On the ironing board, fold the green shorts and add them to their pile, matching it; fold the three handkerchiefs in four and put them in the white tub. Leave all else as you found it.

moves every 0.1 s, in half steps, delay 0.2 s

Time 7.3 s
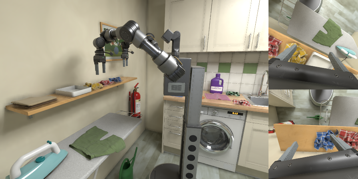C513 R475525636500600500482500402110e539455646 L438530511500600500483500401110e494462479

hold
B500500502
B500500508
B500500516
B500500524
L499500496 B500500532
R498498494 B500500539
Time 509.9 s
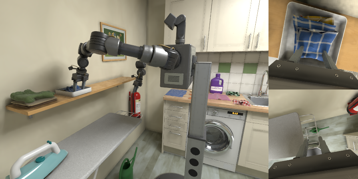C513 R499589598467594512542503591036e543500641 L399559497472595513543500590064e456483442

L490500503
L490500503
L487500502
L487500502
L491500501
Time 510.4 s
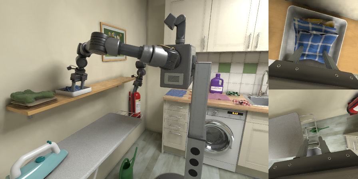C513 R499589598467594512542503591036e543500641 L396559498472595513543500590067e455483444

hold
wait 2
L500502500
L500506500
L500506500
L500502500500500500505
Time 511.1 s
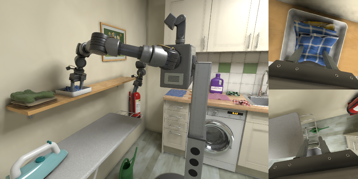C513 R499589598467594512542503591036e543500641 L395559498472595513543500590067e455483445

L498492501
L497484502501500502507
L493484505
L491490504501500502500
L487492506501500504500
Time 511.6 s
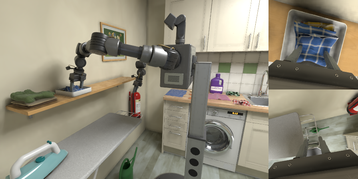C513 R499589598467594512542503591036e543500641 L394558498472595514543500590074e455483446

L483494507501500504504
L480496509502500503500
L480496509502500503500
L481496508
L481496508502500503503
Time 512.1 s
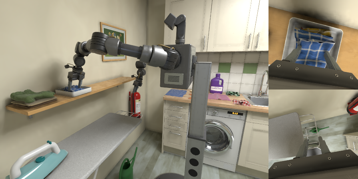C513 R499589598467594512542503591036e543500641 L390556500469594515543500590078e455483449

L483498510
L484496509
L485496506500500503500
L485496506500500503503
L485498506
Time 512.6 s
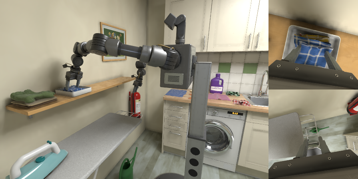C513 R499589598467594512542503591036e543500641 L385555502468593516543500590081e455483454

L486498508501500502500
hold
hold
hold
hold
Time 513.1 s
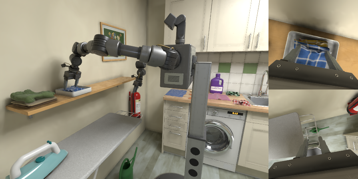C513 R499589598467594512542503591036e543500641 L382555504466593516543500590084e455484457

hold
L498508501
L498518501
L498520501
L497516500
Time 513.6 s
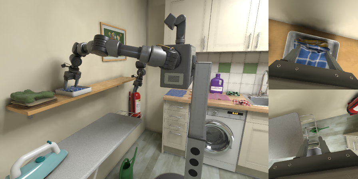C513 R499589598467594512542503591036e543500641 L381557504466593516543500590084e455485457

L499510498
L500506500
hold
hold
hold
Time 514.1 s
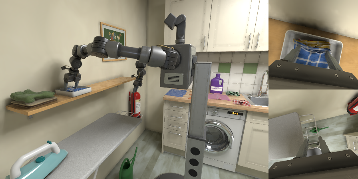C513 R499589598467594512542503591036e543500641 L381559504466593516543500590084e454487457

hold
hold
L499502498
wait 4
L502486499
L503470498
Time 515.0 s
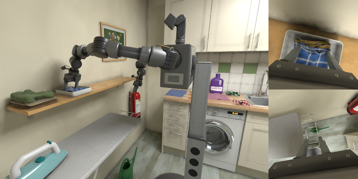C513 R499589598467594512542503591036e543500641 L381559504466593516543500590084e454487457

L506462498
L509460496
L517458493501500502500
L523458491502500503500
L529460489502500503500
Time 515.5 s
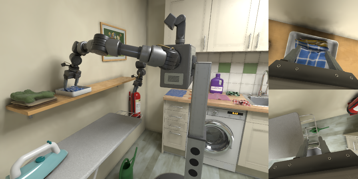C513 R499589598467594512542503591036e543500641 L383551503466593516543500590084e456481454

L534460486502500503500
L538462485502500503500e511470450
L542468487502500503500
L545470488501500504500
L544474486502500503500
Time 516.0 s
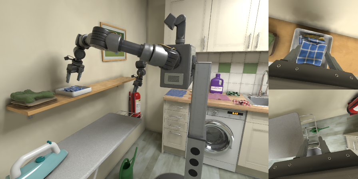C513 R499589598467594512542503591036e543500641 L391541500462591518543500590084e458474441

L527484490501500502500
hold
hold
L500502503
hold
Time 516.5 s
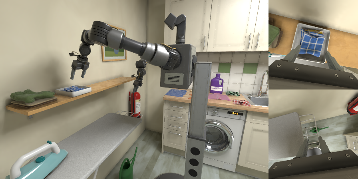C513 R499589598467594512542503591036e543500641 L399536497460590519543500590084e460472435

R502498499500500500515 L504498499501500502505
R504496499501500502500 L523492491503500505500
R506496498502500503529 L542488483504500509511
R509496499503500505500 L550486477506500513500
R510496497503500508516 L553488477506500513505
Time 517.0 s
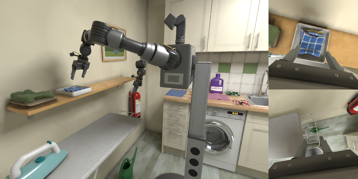C513 R499589598467594512542503591057e543499641 L402536497458589520543500590094e461472429

R510496497503500508500 L552492480506500513500
R509496499503500505511e495490496 L551496481505500511503
R509496499502500503500e493484493 L549500483505500511500
R509496499502500506510e493484493 L548500481506500513504
R509496496502500506500 L545502480506500513500
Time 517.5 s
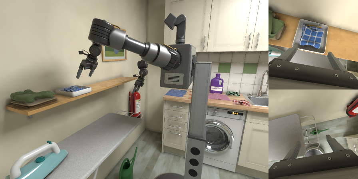C513 R502588597462591514541503591090e543498640 L415533491448582525543500590103e466474415

R511496495503500505510 L548502481505500511503
R514496495503500505500 L547504484507500510500e514502471
R510496497503500505500e489486488 L543504484507500510500
R506498498e491484491 L527504490503502508500
hold
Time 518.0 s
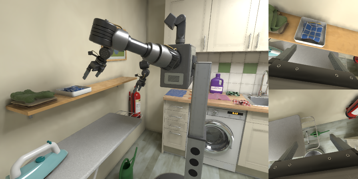C513 R505587596457589516541503591110e540495638 L428534487439573529543500590110e470475406

R500500500500500500500
hold
hold
hold
R503500500
